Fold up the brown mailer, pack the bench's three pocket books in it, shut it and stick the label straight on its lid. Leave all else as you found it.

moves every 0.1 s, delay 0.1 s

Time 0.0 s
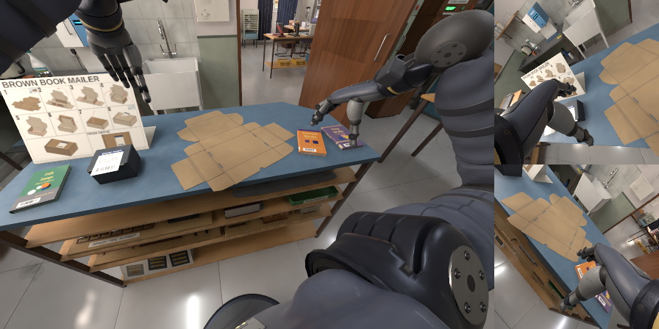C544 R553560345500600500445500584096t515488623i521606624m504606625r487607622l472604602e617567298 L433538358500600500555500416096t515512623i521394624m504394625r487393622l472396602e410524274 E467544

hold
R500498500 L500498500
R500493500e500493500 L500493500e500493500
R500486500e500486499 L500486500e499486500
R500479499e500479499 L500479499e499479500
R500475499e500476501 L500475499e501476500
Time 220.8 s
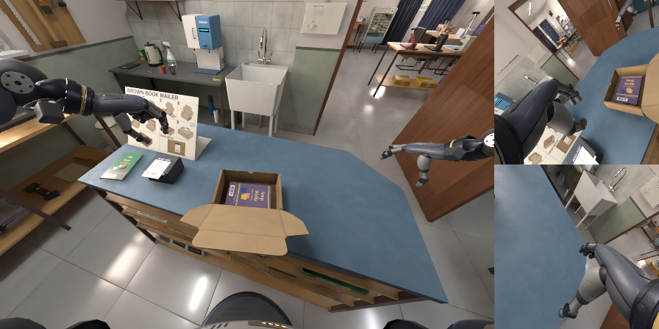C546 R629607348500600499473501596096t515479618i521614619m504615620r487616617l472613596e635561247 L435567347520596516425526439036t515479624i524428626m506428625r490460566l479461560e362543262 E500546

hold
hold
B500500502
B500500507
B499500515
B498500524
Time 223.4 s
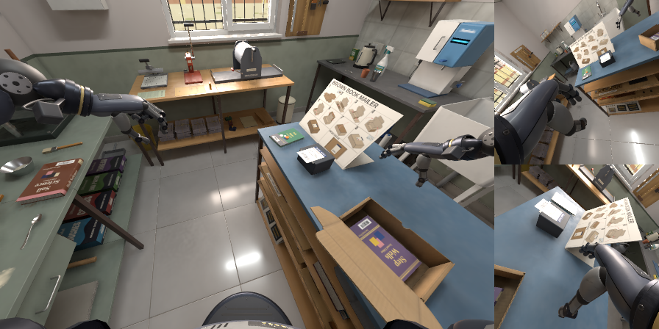C546 R629606349500600499472501596096t515479618i521614619m504615620r487616617l472613596e635562248 L434567347520596516426526438036t515479624i524428626m506428625r490460566l479461560e362543261 E500546

B496500562
B496500556
R501500499 B496500549
B497500542
L501500500 B498500535
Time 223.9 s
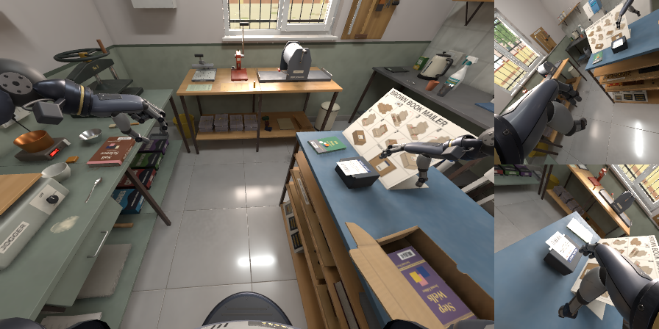C546 R629607348500600499472501596096t515479618i521614619m504615620r487616617l472613596e635562248 L434567347520596516426526438036t515479624i524428626m506428625r490460566l479461560e362543261 E500546

R501500500 B498500527
B498500519
R501500499 L501500500 B499500511
R501500498501501500500 L502499500500501500500 B501500504
B508500500
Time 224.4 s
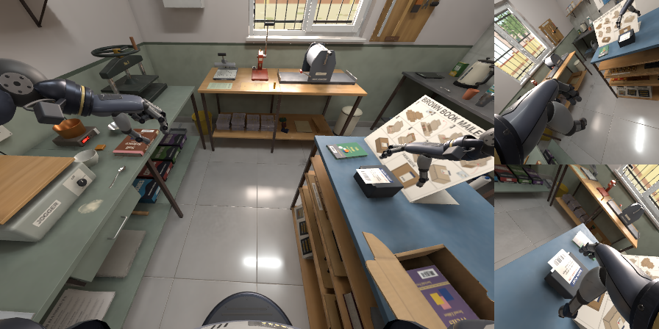C546 R629606348500600499472501596096t515479618i521614619m504615620r487616617l472613596e635561247 L434567347520596516426526438036t515479624i524428626m506428625r490460566l479461560e362543261 E500546

R500500501500500500500 B520500499
R500502503 B532500499
B543500498
R500502504 B552500498
B559500498
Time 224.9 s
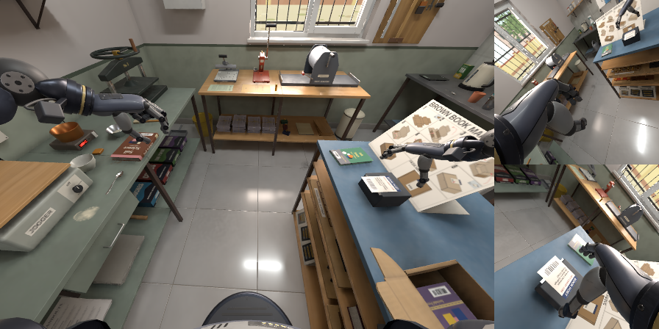C546 R629606348500600500473500596096t515479618i521614619m504615620r487616617l472613596e635561248 L435567347521596517425526439036t515479624i524428626m506428625r490460566l479461560e362543262 E500546

B562499499
B564499499
B564500501
B561500502
B555500501
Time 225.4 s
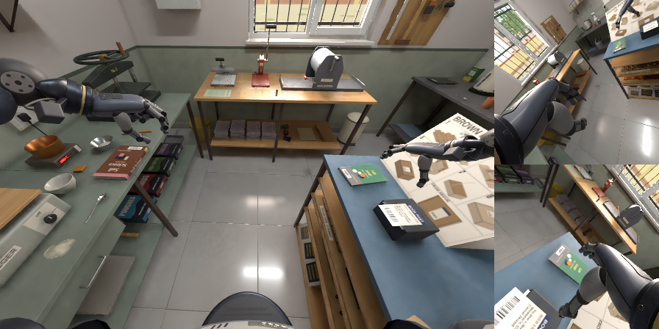C546 R629607348500600499473501596096t515479618i521614619m504615620r487616617l472613596e635561247 L435567347521597516425526439036t515479624i524428626m506428625r490460566l479461560e362543262 E500546

B547500500
B537500500
B525500500
B513500500
hold
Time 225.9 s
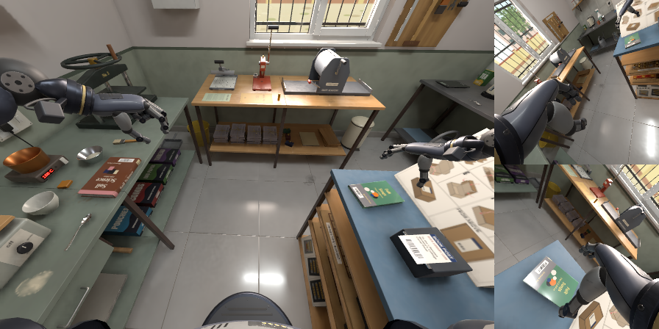C546 R629607348500600499473501596096t515479618i521614619m504615620r487616617l472613596e635561246 L435567347521597516425526439036t515479624i524428626m506428625r490460566l479461560e362543261 E500546

hold
hold
hold
hold
hold
